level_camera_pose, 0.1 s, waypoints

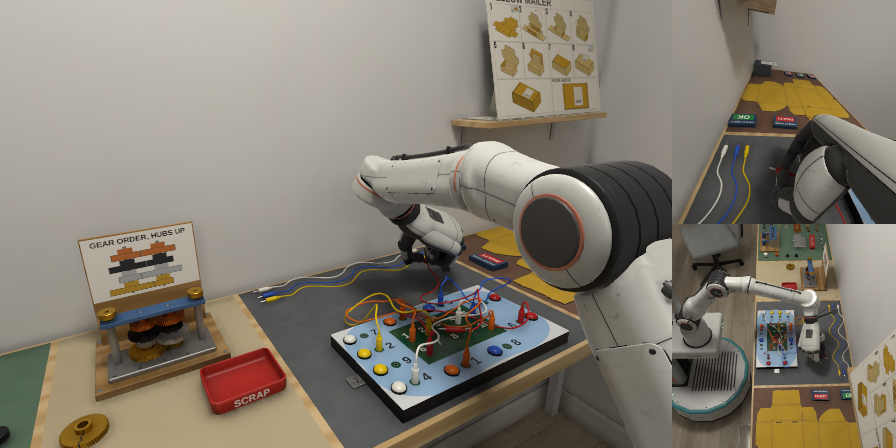R 192 382 856, -5 90 42, 99 0 12, 0, tips 25 53 154, 26 77 156, 10 63 94, -14 59 84, -30 58 76. Base. Camera 419, -1 31 95, 100 3 0
R548596464495590542599500512000t500500500i500500500m500500500r500500500l500500500 B500500500

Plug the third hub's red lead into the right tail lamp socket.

R546590461493594532597499524000t500502499i500498499l500500501 B501500500
